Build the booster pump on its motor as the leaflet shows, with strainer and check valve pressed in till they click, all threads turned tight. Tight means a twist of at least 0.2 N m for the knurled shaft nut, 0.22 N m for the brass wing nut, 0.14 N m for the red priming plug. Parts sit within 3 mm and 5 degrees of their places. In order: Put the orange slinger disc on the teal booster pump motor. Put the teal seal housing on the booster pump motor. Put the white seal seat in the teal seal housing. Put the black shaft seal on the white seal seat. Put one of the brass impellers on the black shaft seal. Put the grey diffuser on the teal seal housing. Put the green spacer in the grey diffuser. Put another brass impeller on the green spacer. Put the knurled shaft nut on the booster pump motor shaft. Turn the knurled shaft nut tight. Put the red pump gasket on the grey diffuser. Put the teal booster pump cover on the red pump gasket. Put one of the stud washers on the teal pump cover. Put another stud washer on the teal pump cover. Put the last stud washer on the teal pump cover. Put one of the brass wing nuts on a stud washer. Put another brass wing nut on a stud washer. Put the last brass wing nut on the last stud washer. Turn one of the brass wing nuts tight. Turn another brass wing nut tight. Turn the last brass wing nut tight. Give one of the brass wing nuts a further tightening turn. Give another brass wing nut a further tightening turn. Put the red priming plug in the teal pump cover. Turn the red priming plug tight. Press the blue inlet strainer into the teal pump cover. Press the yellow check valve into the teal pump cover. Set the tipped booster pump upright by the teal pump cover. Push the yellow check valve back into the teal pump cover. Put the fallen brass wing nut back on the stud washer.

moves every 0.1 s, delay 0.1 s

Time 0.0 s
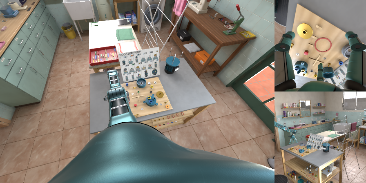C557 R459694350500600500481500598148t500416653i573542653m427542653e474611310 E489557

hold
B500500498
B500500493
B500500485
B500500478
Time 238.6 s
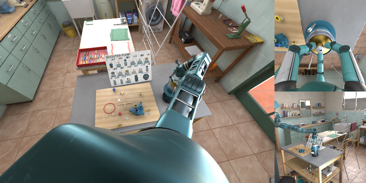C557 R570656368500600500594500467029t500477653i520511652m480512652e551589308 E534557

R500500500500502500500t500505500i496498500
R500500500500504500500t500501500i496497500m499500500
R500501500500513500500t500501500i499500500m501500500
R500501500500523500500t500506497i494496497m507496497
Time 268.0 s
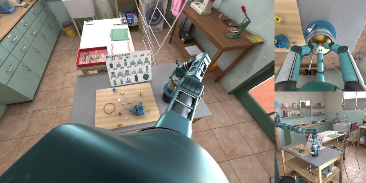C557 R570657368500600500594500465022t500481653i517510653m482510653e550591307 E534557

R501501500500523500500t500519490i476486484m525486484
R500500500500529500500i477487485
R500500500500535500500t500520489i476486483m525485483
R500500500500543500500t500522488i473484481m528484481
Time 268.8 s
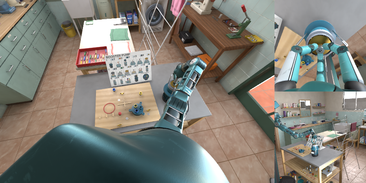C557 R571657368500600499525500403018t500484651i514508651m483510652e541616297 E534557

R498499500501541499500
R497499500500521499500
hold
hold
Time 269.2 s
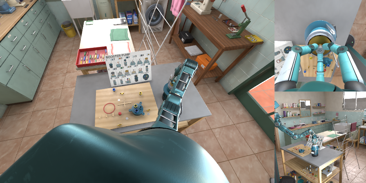C557 R571657368500600501470500404018t500484651i514508651m483510652e535621296 E534557

Rt500517491i478488486m525485484
R497499500500496500500t500506497i492496496m509495496
R497499500500480500500t500499500i501500500m500500501
R498499500499463500500t500499500m499500500
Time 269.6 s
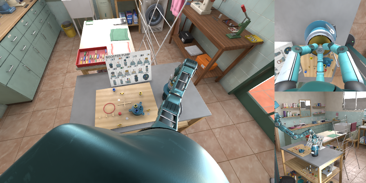C557 R571657368500600500471500404018t500484651i514508651m483510652e535621296 E534557

R498500500499454500500t500499500i501501500m499501500
R499500500500452500500t500499499i501500499m498501499
R500500500500452501500t500498499i501501499m497502499
R500500501500453501500m498501500
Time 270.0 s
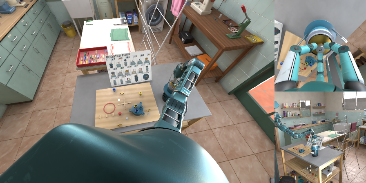C557 R571657368501600499531499405024t500481651i518510652m481511652e541616297 E534557

R500500501500455501500
R500499500500458501500
R500499500500471500500t500499501i502501501
R500499500501488500500t500498501
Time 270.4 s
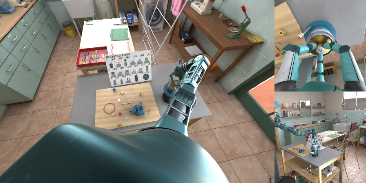C557 R570657368500600499583500444027t500479651i518510651m479512652e548601304 E534557

R500500499i502501501
Rt500498501i502501501
Rt500500501i500500501m501499500
Rt500503501i496498500m504498500
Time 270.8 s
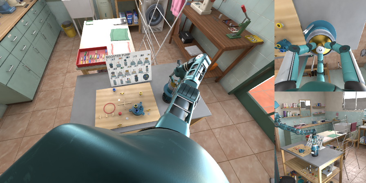C557 R570657368500600500588500453030t500477652i520512652m479512652e549598305 E534557

R500500500499501500500t500504500
R500500500499502500500t500505500i495497500m504498500
R500500500500502500500t500505500i498499500m504497500
Rt500502500i500500499m501500500
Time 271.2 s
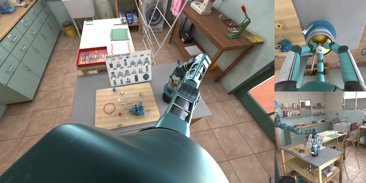C557 R570657368500600499588500452023t500480652i517510653m482510653e549598305 E534557

R500500500500503500500t500507496i489494494m511494494
R500500500500517500500t500517490i477487485m523487485
R500500500500534500500t500526484i468481476m532482475
R500499500500544500500t500522487i472484481m529484480
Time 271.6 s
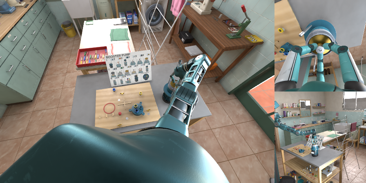C557 R570657368500600499578500437019t500483652i515509651m484509652e548602303 E534557

R500499500500546499500t500524486i470483478m530483478
R501499500501547499500m529484479
R500499499501548500500i469482477m530483478
R498500499500548501500t500522487i471483478m532482477
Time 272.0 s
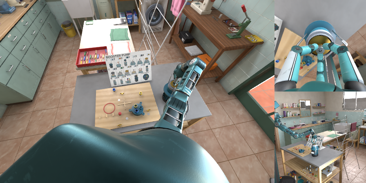C557 R571657368500600500523500403018t500484651i514508651m483510652e541615297 E534557

R498500501500547500500
R500500501500533499500
Ri468482477m528484480
R500500499500504500500
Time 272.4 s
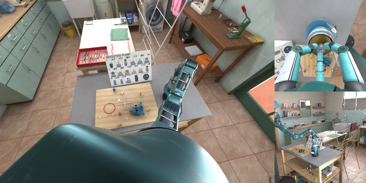C557 R571657368500600500472500404018t500484651i516509652m485509651e536620296 E534557

Rm530483478
hold
Rt500519490i474485482m527485482
Rt500508496i488493494m512493494
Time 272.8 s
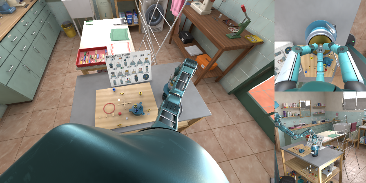C557 R571657368500600501470501405018t500484651i515509652m484509652e535621296 E534557

Rt500499500i500500501m500500501
Rt500499500i501500500m499500500
Rt500498500i501501500m499501500
Rt500498499i501501499m499501499
Rt500497499i502501499m497502499
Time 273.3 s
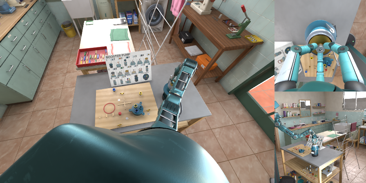C557 R571657368500600501469501405023t500482652i517510653m482510652e535621296 E534557

Rt500497500i502501499
Rt500499500i502501499m498501500
hold
R500499500i501501500
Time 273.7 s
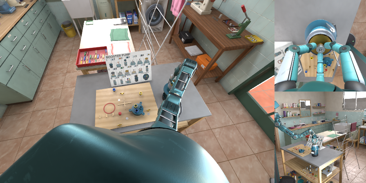C557 R570657368500600500469500405028t500479651i519511652m480512652e535621296 E534557

R500493500t500498501i501501501
R500484500t500497501
R501472501m499500501
R502465503t500498501
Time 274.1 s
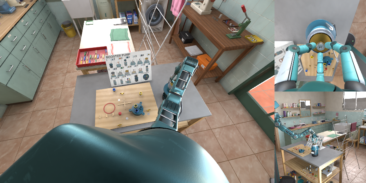C557 R570652368500600501469500405031t500477652i521512652m479512652e536620297 E534557

R508474513
R513489524499500500500i501500500
R514497526
R510498521
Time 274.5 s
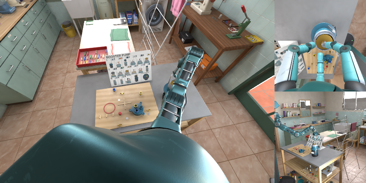C557 R574643375500600500469499405033t500476652i521512652m478512653e539611303 E534557

R505498512
hold
hold
R500500499
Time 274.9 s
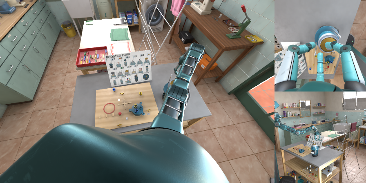C557 R576643379500600500469500405033t500475652i521512652m478512653e541604307 E534557

hold
hold
R501501500
R501501500
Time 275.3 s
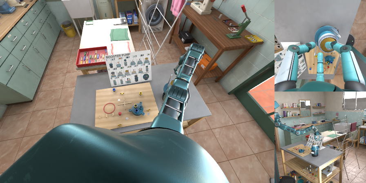C557 R576643379500600500469500405033t500475652i522512652m478512653e541604306 E534557

hold
hold
Rt500498501i501501501m499501501
Rt500486504i512507504m488507504
Rt500468505i530517505m471517505
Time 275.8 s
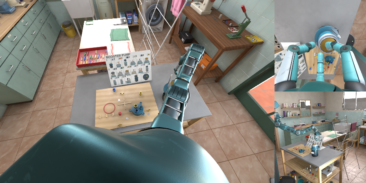C557 R576643379500600500469500405035t500474653i522513653m478513653e541604307 E534557

Rt500449501i543525501m457525501
Rt500454496i541523496m459523496
hold
Rt500488496
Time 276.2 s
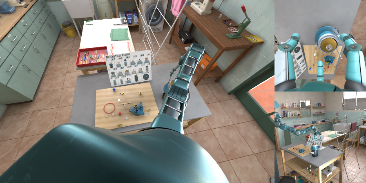C557 R576643379500600500469500405136t500422655i565538655m435538656e541604307 E534557

hold
hold
hold
hold
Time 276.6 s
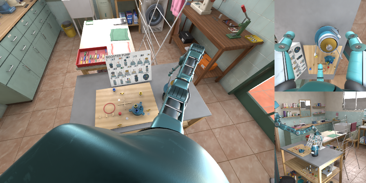C557 R576643379500600500469500405148t500415652i573542653m427542653e541604307 E534557

R492499497500498500500t500508500i496498500m503498500
R483498493500496500500t500514500i491495500m508495500
R472498489500494500500i490494500m509495500
R465497486500492500500t500509500i490494500m509495499
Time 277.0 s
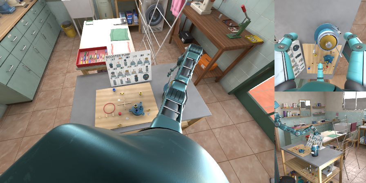C557 R572643377500600500473500404136t500426653i566538653m433539653e539607305 E534557

R460498485500490500500t500505500i490494500m509495499
R459499485499490500500t500504500i490494500m509495500
R457500486499490501500t500504500i490494500m510494500
R457501487499490501500t500506500i490494500m510494500
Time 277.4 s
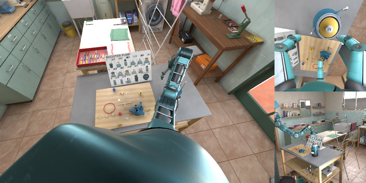C557 R555642371501600500486501401113t500433653i554531653m444532653e531617301 E534557

R457504488499491501500t500507500i490494500m510494500
R456506490500491500500t500508500i490494500m510494500
R456509492500491500500t500508500i490494498m510494500
R457512494499491501500t500509500i490494493m510494496
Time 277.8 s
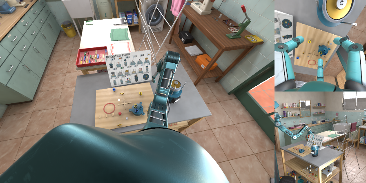C557 R536644366501600501500501400090t500441653i543525653m456526653e523625297 E534557

R458514496499491501500t500509500i490494489m510494491
R458516496500491500500t500509500i489494486m510494487
R459518496500492500500t500512495i490494490m510494488
R460520495500492501500t500512490i491495494m509495492
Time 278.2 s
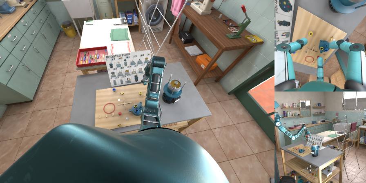C557 R518650364501600500513500401061t500452652i529517640m469518642e514630293 E534557

R461522494500491501500t500511487i492496498m509495496
R462523492500490500500t500511488
R464524491500490500500t500510493m505497499
R464525490500491500500t500508497
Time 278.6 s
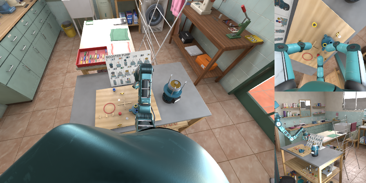C557 R502659361500600500526500404037t500468638i521512636m479512637e506634288 E534557

R464525490500491501500t500506499
R464525490500491501500t500505500
R464525490500491500500t500495502i497498499m503498499
R464526491500491500500t500502500i500500501m500500501
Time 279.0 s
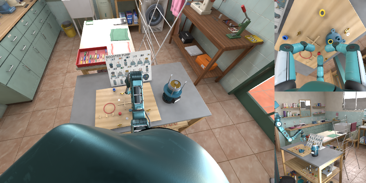C557 R486670357500600500539500408030t500476637i520511636m480511636e501638281 E534557

R464525493500492501500i501500500m499500500
R464525493500492501500
R463524493500492500500
R462524494501492500500
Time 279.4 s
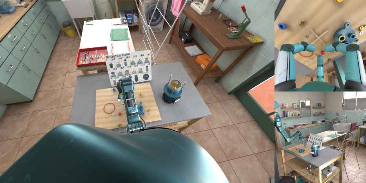C557 R471681353500600499550499414029t500477637i520511636m480511636e496640277 E534557

R462524495501492501500
R463524494500492501500
R463523495500493501500
R463523495500493500500
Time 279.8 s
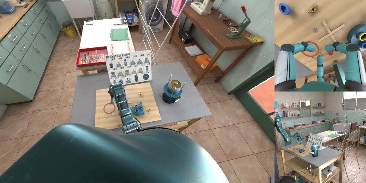C557 R455691351500600499560499420030t500477636i520512636m480511636e491640276 E534557

R463524495501493500500
R463524495501493501500
R465522495500493501500
R468519496500493501500
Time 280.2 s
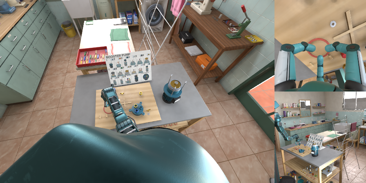C557 R439702349500600500568499427030t500477636i520512636m480511636e484637278 E534557

R475515497500495501500
R483511498501497501500
R491505499
hold
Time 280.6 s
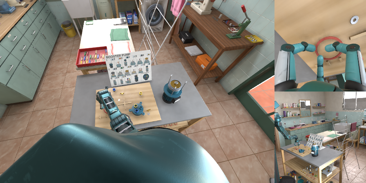C557 R429708347500600500573500431030t500477636i520512636m480511636e478633282 E534557

R501499500500500500500
R501500500
hold
hold
hold
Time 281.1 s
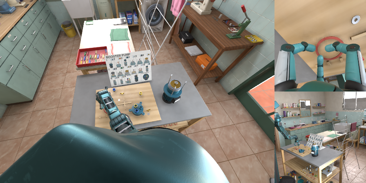C557 R429708347500600500573500431030t500477636i520512636m480511636e477632282 E534557

hold
hold
R500499499
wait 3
R500510500
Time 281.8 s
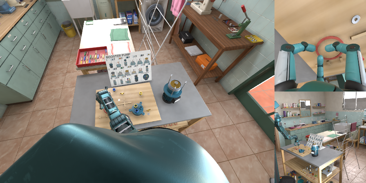C557 R429707347500600500573500431030t500477636i520512636m480511636e477633282 E534557

R500519501
R500520500
R500515501
R501508500
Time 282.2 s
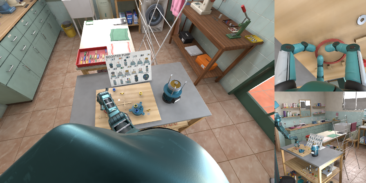C557 R429713347500600500573500431030t500477636i520512636m480511636e476630285 E534557

R501502500
hold
hold
Rt500502500i498499500m502499500
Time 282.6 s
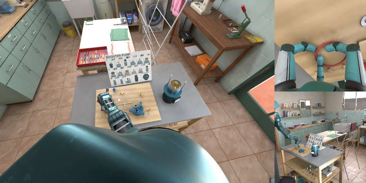C557 R429715347500600500573500431029t500477636i520512636m480511636e475629286 E534557

Rt500505500i496498500m504498500
hold
Rt500504500i496498500m504498500
Rt500503500i496498500m504498500
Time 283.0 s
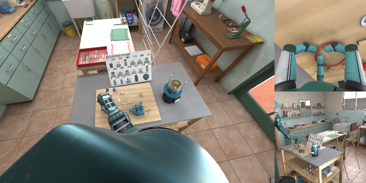C557 R429715347500600500573500431022t500482636i517510636m483510636e475629286 E534557

Rt500503500i496498500m504498500
Rt500503500i496498500m504498500
Rt500504500i496498500m504498500
Rt500499500i496498500m504498500
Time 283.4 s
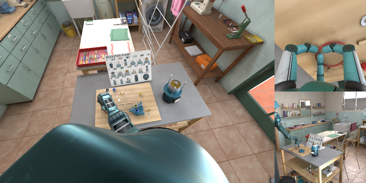C557 R429715347500600500573500431013t500485636i513507636m487507636e475629286 E534557

Rt500499500i499500500m501500500
Rt500502498i498499498m502499498
Rt500504498i497498497m503498497
hold
hold
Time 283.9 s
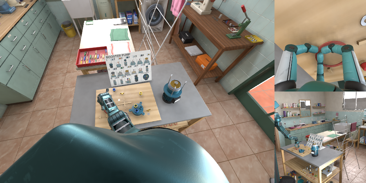C557 R429715347500600500573500431010t500485636i510506635m489506636e475630285 E534557

R500493500
R501486500
R509479502500501500500
R519476504500503500500
